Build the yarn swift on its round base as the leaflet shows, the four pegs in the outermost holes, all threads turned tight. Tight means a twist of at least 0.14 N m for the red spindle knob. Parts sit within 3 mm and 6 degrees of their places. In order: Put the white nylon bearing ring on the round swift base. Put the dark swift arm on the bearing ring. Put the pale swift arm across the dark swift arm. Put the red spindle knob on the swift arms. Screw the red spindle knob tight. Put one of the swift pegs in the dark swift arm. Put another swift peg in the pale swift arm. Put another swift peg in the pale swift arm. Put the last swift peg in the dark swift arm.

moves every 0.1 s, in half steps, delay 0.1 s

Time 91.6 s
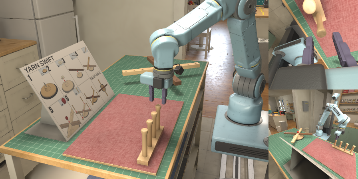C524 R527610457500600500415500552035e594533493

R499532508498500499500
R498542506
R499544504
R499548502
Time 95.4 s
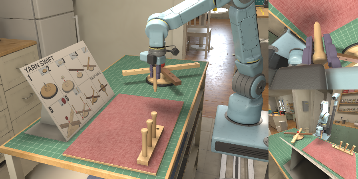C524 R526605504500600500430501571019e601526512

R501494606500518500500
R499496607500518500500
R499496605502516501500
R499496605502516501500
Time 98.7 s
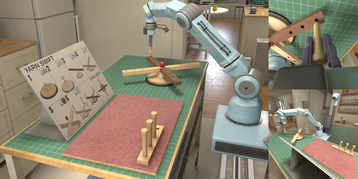C524 R528607640500600500498500600019e567555569

R500510500
R500510500
R500512500
R500510500
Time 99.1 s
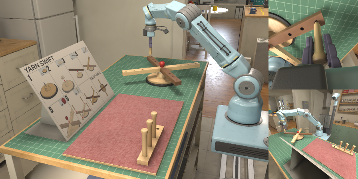C524 R527609640500600500498500600019e566555569

R498510499
R498510499
R500512500
R500512500
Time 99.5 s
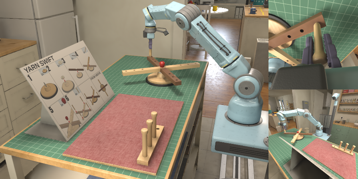C524 R527611640500600500498500600019e566556568

R500510500
hold
hold
hold
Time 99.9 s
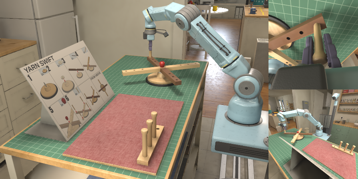C524 R527613640500600500498500600019e566556568

R500500500500500500513
hold
hold
hold
hold
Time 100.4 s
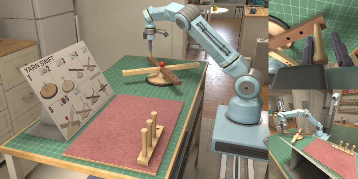C524 R527613640500600500498500600032e566556568

hold
R500488496
R501470492
R500448494
R500430496500500500503
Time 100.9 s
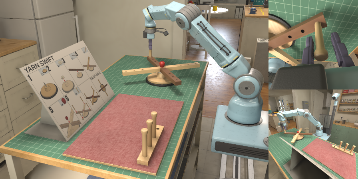C524 R527610639500600500498500600032e566555568

R499422480500496500500
R502426458500492500500
R501456427500490500500e515456439
R499486405500486500500
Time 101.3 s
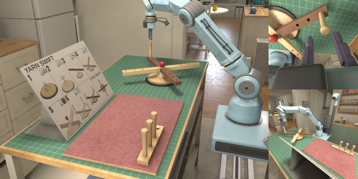C524 R527596636499600500496500600035e570550565

R496496391500484500500
R499496394501484498500
R499500394501484498500
R499502394500484500500
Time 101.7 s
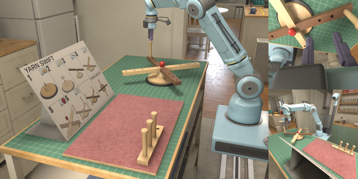C524 R527592615499600500485500599035e576539547

R499502394500484500500
R497502393498484499500e539474444
R496504395498484499500
R498506392500484500500
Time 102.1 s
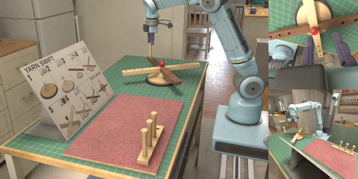C524 R526593589499600500472499596035e586531534

R500508397500484500500
R499508394501484498500
R497508393501484498500
R498508392500484500500
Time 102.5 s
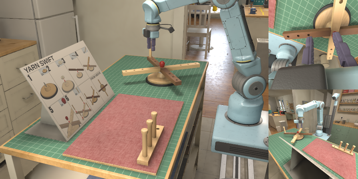C524 R526595569499600500462499592035e595527526

R499508394498484499500
R499508394498484499500
R497508393500484500500
R498508392500484500500
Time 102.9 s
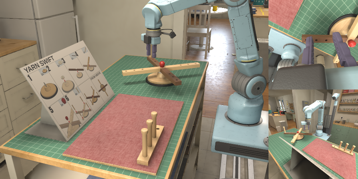C524 R525597542500600500450500586035e601525522

R498510392498484499500
R498510392498484499500
R499508394500484500500e497504469
R499508392500484500500e495504464
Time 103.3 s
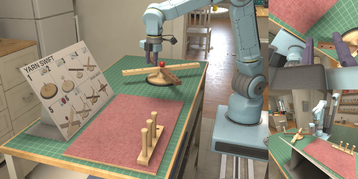C524 R524599519500600500439500579035e602525517

R499508394500484500500
R498510396500484500500
R498512396498484499500
R498512392497484501500
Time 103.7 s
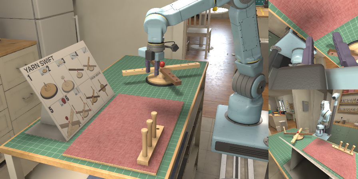C524 R524600496500600501430499571035e600526509

R498514396499484502500
R498516396500484500500
R499520394498486499500
R499522394498486499500
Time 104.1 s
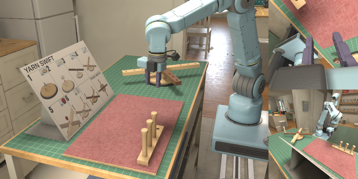C524 R523603472500600501422500562035e596530500

R500524401500486500500e479530444
R498524411500486500500e483530446
R500520429500488500500
R499512454500492500500
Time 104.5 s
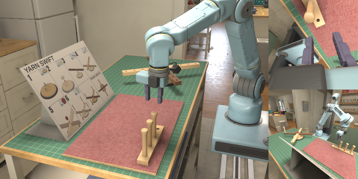C524 R523608453500600500416500554035e591536489

R501506477
hold
R499500502
hold
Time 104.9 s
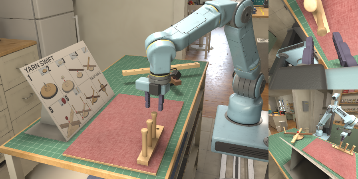C524 R523610444500600501414500550035e589539485

hold
hold
R499516502
R497534503
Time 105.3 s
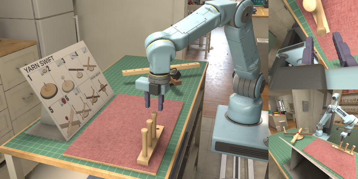C524 R522610444500600500414500550035e589539485

R497544503
R497546503
R497546501
R497544501
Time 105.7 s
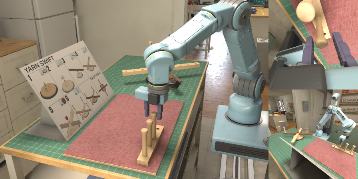C524 R522619445500600500414500550035e587540484

R497532503
R494520504
hold
hold
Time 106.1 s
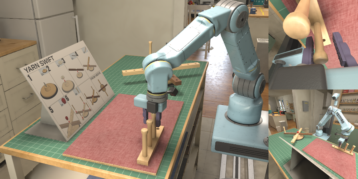C524 R521626445500600501414500550035e585542483

R500500500500500500465
R500500500
hold
hold
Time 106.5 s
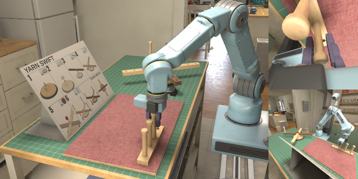C524 R521626445500600501414500550020e585542482

hold
hold
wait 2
R500484500
R500468500
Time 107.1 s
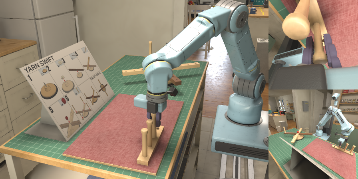C524 R521626445500600501414500550019e585542482

R502450501
R500442500
R500442500
R500456500
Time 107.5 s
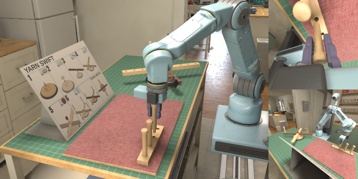C524 R521616445500600500414500550019e587540485

R500476500
hold
hold
hold
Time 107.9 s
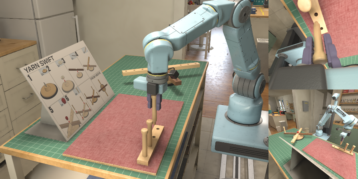C524 R521610445500600501414500550019e588539486

R508498518500504500500
R517494539500510500500
R526486566499514502500
R533486584500518500500e546462548
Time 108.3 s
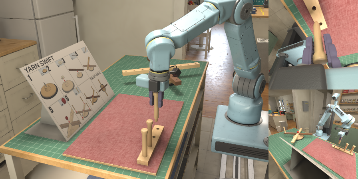C524 R523609451500600500416500554019e590537489

R540484595500522500500e552462553
R541486598500522500500
R540486600501522498500
R539488602501524498500
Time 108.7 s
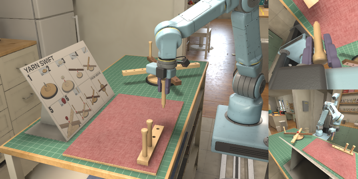C524 R532606472500600500426500567019e601528501

R540490600502524501500
R539492597502522501500
R540492600503522499500
R539492602501522498500
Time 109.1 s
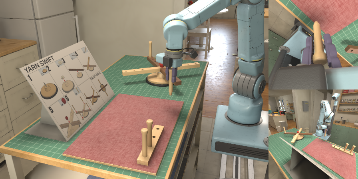C524 R540605491500600500437500578019e612523514

R540494600500522500500
R542496600502522501500
R542496600503524499500
R538496599501522498500
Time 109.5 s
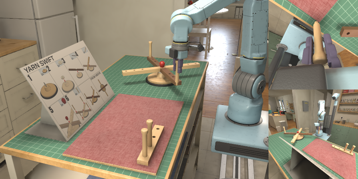C524 R551603515500600500453500588019e623521526

R539494602500522500500
R540494600502522501500e547504540
R542496600503524499500
R540496600501522498500
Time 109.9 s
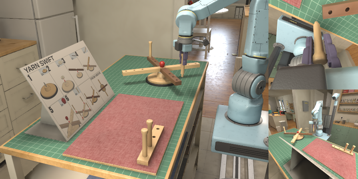C524 R560602537500600500469500595019e634521535

R540496600501522498500
R539494602502522501500
R539496602502522501500
R541496602503524499500e513502505
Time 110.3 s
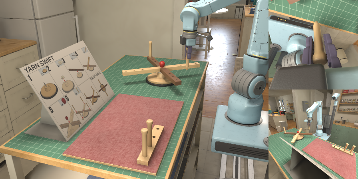C524 R568602556500600500484500599019e642522539

R539498602503524499500e503500503
R540502600502522501500
R541506602502522501500
R539508597501522498500
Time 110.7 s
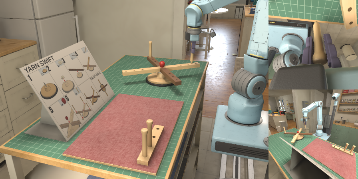C524 R577602578500600500501500600019e643522539

R530508581501518498500
R522510565503514499500
R521508556503512499500
R519508550502512501500
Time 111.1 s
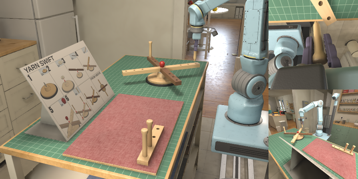C524 R585604597501600500517499599019e629521535

R517508545502510501500
R510506530
R503502510500502500500
R500500500
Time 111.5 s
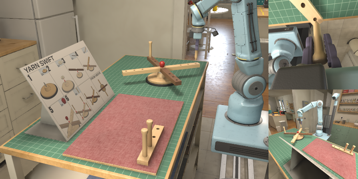C524 R588605605501600501522499597019e611523533

hold
hold
R501504498
R501508498
R498510499
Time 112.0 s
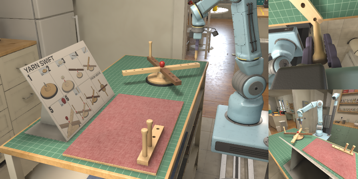C524 R588606605501600501523499597019e611523533

R498510499
R499512497
R499512497
R500510500
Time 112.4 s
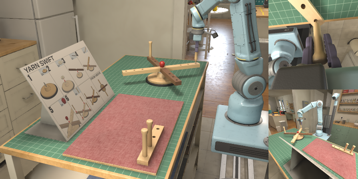C524 R588608604501600501523499597019e609523533

R500510500
R500512500
R500512500
R500510500
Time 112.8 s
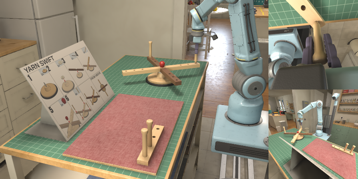C524 R588611604501600501523499597019e607524533

R500510500
R500512500
R500512500
hold
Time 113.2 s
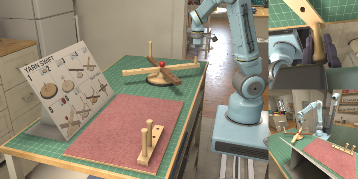C524 R588613604501600501523499597019e605524534

hold
R500500500
hold
R500500500498500499513
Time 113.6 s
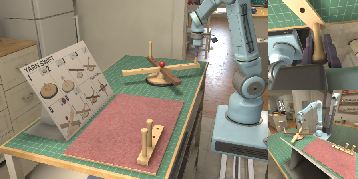C524 R588614604501600501523499597019e605524534

hold
R500500500500500500500
hold
hold
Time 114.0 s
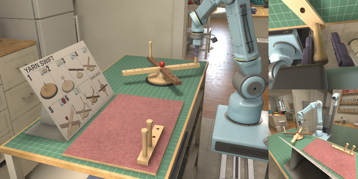C524 R588614604501600501523499597032e604524534

hold
R500488496
R498470493
R498446493
R496430494500500500503
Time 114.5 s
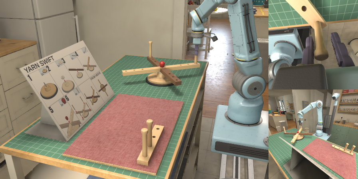C524 R588611603501600501523499597032e608523533

R495432485500496500500
R491444475500494500500e611496524
R485452462500492500500
R474470436498488499500
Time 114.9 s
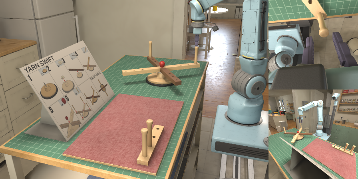C524 R587598601501600501521499598035e629521535

R464490411498482499500
R461498398500478500500
R461500397500478500500
R461502398497478501500
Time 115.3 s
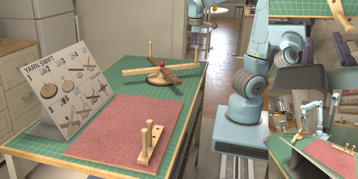C524 R580593586501600501510499599035e645523538

R460504400497478501500
R459504398498478499500
R459506398498478499500
R459508398498478499500e475496499
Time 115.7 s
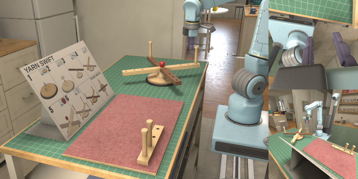C524 R571593561501600501491499600035e646523538

R461510398497478501500
R460510400497478501500
R460510400498478499500
R459510398498478499500
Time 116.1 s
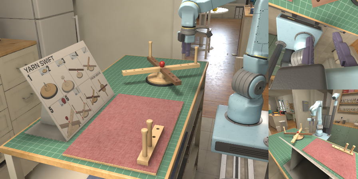C524 R562595539500600501475499597035e640522537

R459510398500478500500
R459510398499478502500
R461510398497480501500
R460510400498480499500
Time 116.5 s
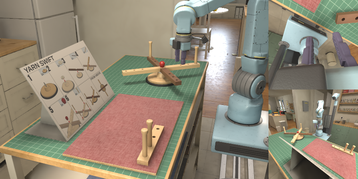C524 R553597517501600501459499591035e629521530

R460510400500478500500
R459510398497478501500
R462508401497480501500
R460510400500480500500
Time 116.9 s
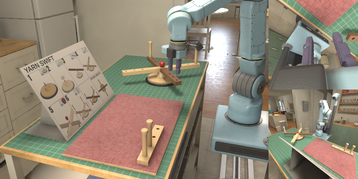C524 R544599495501600501445500584035e617522519

R460510400500478500500e450518437
R460512400497478501500
R461512403497480501500
R459514402500478500500
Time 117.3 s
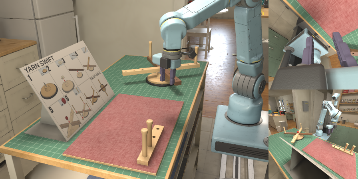C524 R536600476501600501434500575035e605526506

R462516401500478500500
R463520404499480502500
R460522405497480501500
R463526408498480499500
